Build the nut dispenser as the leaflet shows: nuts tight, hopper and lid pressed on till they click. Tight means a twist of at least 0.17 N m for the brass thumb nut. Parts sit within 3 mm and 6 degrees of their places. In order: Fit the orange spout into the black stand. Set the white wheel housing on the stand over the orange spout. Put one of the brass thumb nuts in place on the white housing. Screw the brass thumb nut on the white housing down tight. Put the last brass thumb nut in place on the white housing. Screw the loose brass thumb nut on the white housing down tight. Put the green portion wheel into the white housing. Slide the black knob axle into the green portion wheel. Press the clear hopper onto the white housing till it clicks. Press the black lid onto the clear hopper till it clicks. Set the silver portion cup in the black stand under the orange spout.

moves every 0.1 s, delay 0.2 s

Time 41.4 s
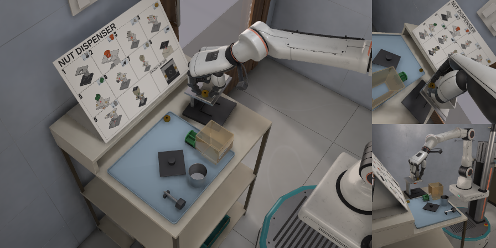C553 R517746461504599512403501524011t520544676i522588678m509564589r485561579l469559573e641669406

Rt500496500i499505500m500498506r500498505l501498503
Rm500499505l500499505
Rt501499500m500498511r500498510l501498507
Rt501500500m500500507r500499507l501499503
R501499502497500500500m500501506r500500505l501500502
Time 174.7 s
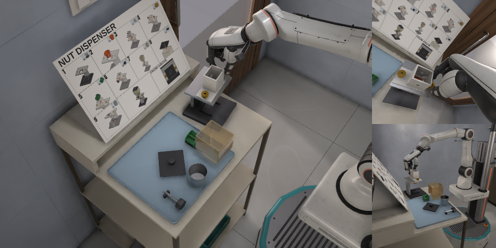C553 R531746485502600499423502564000t509551677i535580679m510563599r486559588l469558579e641669408

Rt512509497i493491496
Rt511510497i494490497
Rt510511497i497489497
Rt505499500i498500500
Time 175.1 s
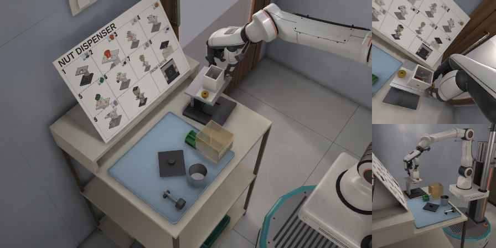C553 R531747485502600499423502564006t517547677i525585679m510563599r486559588l469558579e641669408

Rt503497500i500503500
Rt502495500i500504500
Rt497497499i502503499
Rt490500499i509500499
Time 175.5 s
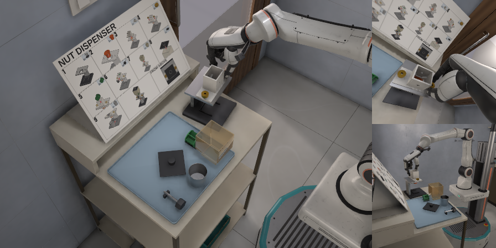C553 R531747485502600499423502564010t523544677i522587679m510563599r486559588l469558579e641669408

Rt483505500i514496500
Rt483508500i515492500
Rt491509500i509492500
Rt501510500i501491499
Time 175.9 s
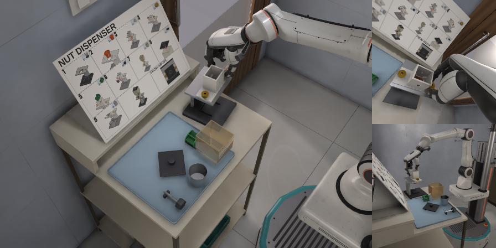C553 R531747485502600499423502564010t509544677i534587679m510563599r486559588l469558579e641669408

Rt508511499i495489497
Rt509510499i493488497
Rt510506499i495492498
Ri495493497
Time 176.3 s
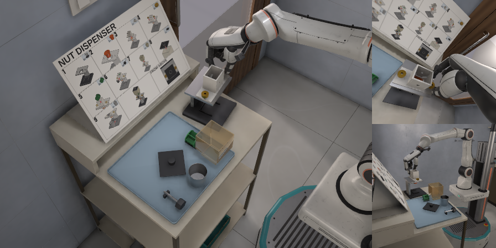C553 R531747485502600499423502564000t506553677i538579678m510563599r486559588l469558579e641669408

Rt511505499i495493497
Rt512506498i493493496
Rt514506498i493493497
Rt514508497i493492496
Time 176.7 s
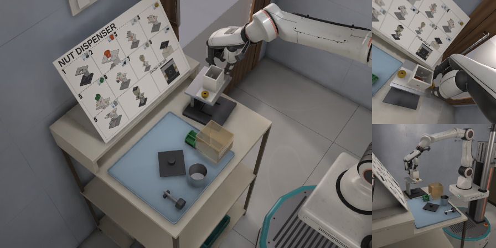C553 R531747485502600499423502564000t508551677i534581679m510563599r486559588l469558579e641669408

Rt514510497i494490496
Rt511511496i496489496
hold
Rt502498500i498501500
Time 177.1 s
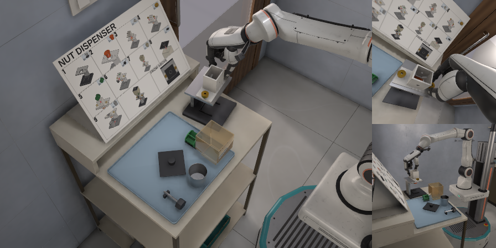C553 R531747485502600500423502564007t520546677i524586679m510563599r486559588l469558579e641669408

Rt501495500i499504500
Rt499495500i500504500
Rt493498500i506502500
Rt486503500i513498500
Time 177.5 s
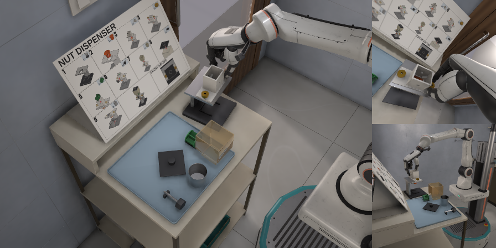C553 R531747485502600499423502564010t523544677i522588679m510563599r486559588l469558579e641669408

Rt483508500i516493500
Rt488509500i512491500
Rt496509499i503491499
Rt505510499i496490498
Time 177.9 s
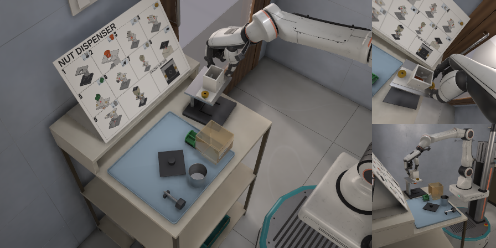C553 R531747485502600499423502564006t506546677i537585679m510563599r486559588l469558579e641669408

Rt509511499i494488497
Rt509506500i495493498
Rt510505500
Rt510505499i495494497
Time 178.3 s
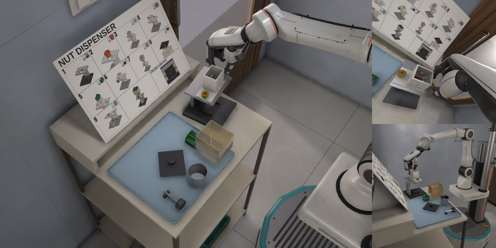C553 R531747485502600499423502564000t506553676i537578679m510563599r486559588l469558579e641669408

Rt511505498i494494496
Rt512506497i493493496
Rt513507497i493492496
Rt513509497i494491497
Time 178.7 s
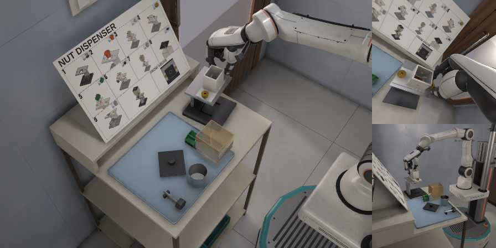C553 R531747485502600499423502564002t510550677i532582679m510563599r486559588l469558579e641669408

Rt512510497i495490497
Rt510511497
Rt505499500i498500500
Rt503496500i499503500
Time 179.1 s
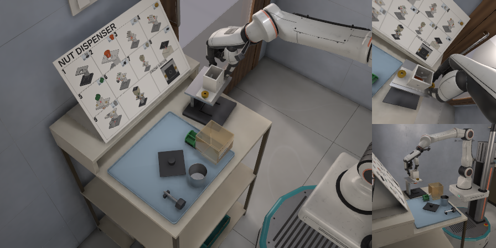C553 R531747485502600499423502564007t520546677i523586679m510563599r486559588l469558579e641669408

Rt501495500i499504500
Rt496497500i503502499
Rt488501500i510499500
Rt483506500i515495500
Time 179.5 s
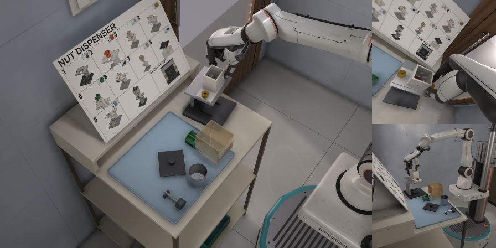C553 R531747485502600499423502564013t523542677i522589679m510563599r486559588l469558579e641669408

Rt484509500i514492500
Rt493509499i507492499
Rt502510499i499490498
Rt509511499i495489497
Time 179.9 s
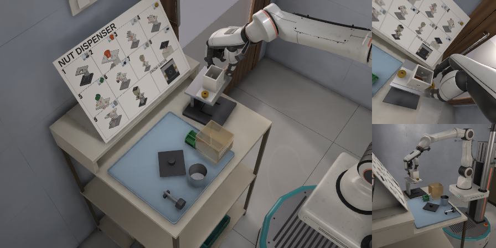C553 R531747485502600499423502564004t504548677i539583679m510563599r486559588l469558579e641669408

Rt510507500i494491498
Rt510506500i495493498
Rt510506499i495493497
Rt511506498i495493496
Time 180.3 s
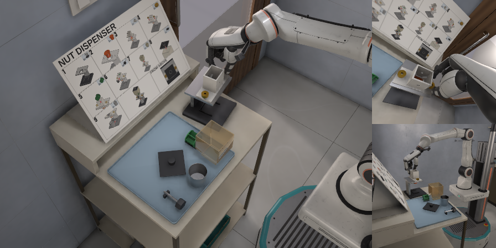C553 R531746485502600499423502564000t506552677i537579679m510563599r486559588l469558579e641669408

Rt513506498i494493497
Rt513507498i493492497
Rt514508497i493491496
Rt512510496i494490496
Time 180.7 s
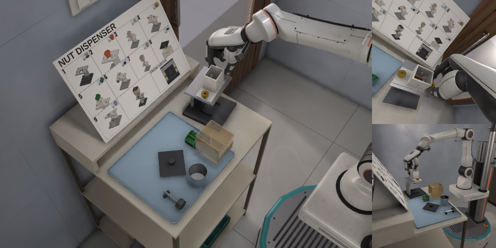C553 R531747485502600499423502564004t511548677i532583679m510563599r486559588l469558579e641669408

Rt509511496
Rt504500500i497500500
Rt502497500i498502500
Rt502495500i499504500
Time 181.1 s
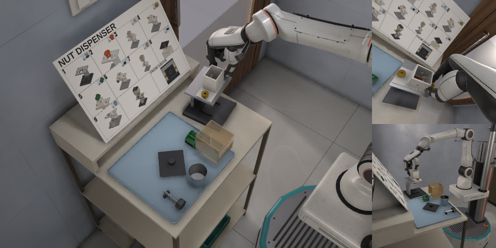C553 R531747485502600500423502564007t521546676i523585679m510563599r486559588l469558579e641669408

Rt499496500i501503500
Rt491499500i507501500
Rt485504500i514497500
Rt483508500i516493500
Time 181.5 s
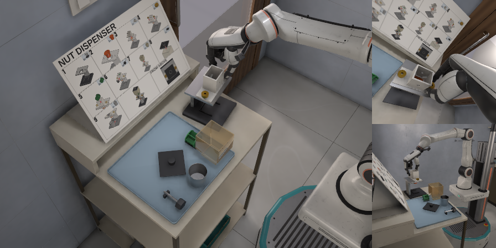C553 R531747485502600499423502564013t523542677i522589679m510563599r486559588l469558579e641669408

Rt489509500i510492500
Rt499510500i502491499
Rt506511499i495489497
Rt509511498i494488496
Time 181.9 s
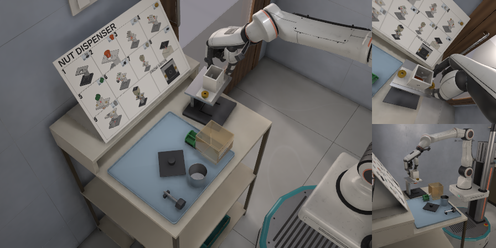C553 R531747485502600499423502564002t503549677i540582679m510563599r486559588l469558579e641669408

Rt509506499i495493498
Rt509505499
Rt510505499
Rt510506499i496493497
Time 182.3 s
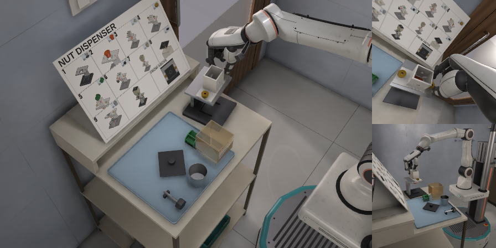C553 R531747485502600499423502564000t506553676i536578678m510563599r486559588l469558579e641669408

Rt510506499i495493497
Rt510507498i494493496
Rt511507498
Ri496492496
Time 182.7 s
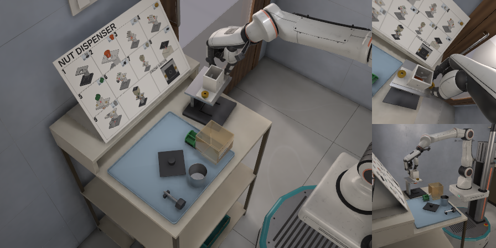C553 R531747485502600499423502564001t510550677i533582679m510563599r486559588l469558579e641669408

Rt510509497i497491497
Rt502498500i499502500
Rt500496500i501504500
Rt499496500
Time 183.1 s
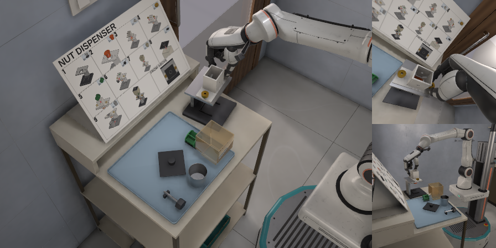C553 R531747485502600499423502564006t515547677i528585679m510563599r486559588l469558579e641669408

Rt495498500i504501500
Rt492502500i507497500
Rt490506500i509494500
Rt492507500i507494500
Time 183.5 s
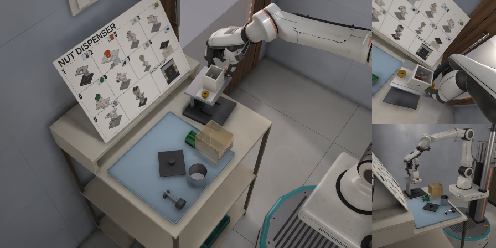C553 R531747485502600499423502564011t513543677i530588679m510563599r486559588l469558579e641669408

Rt498508499i502494499
Rt505509499i497491498
Rt509511499i494489497
Rt510506500i495492498
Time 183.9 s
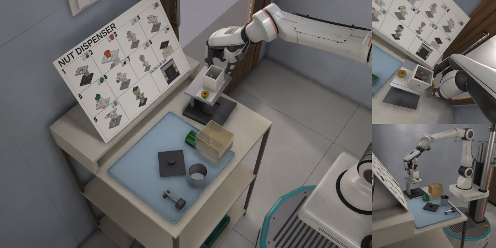C553 R531747485502600499423502564001t503550677i540581679m510563599r486559588l469558579e641669408

hold
Ri497493498
hold
Rt508506499
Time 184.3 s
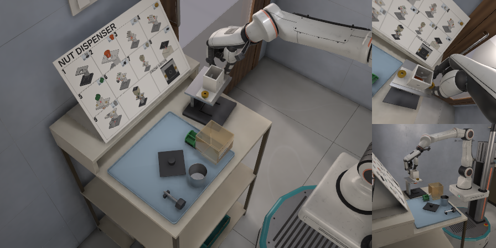C553 R531746485502600500423502564000t507552677i536579679m510563599r486559588l469558579e641669408

Ri496493497
Rt508506499
Rt508507499
Rt508507499
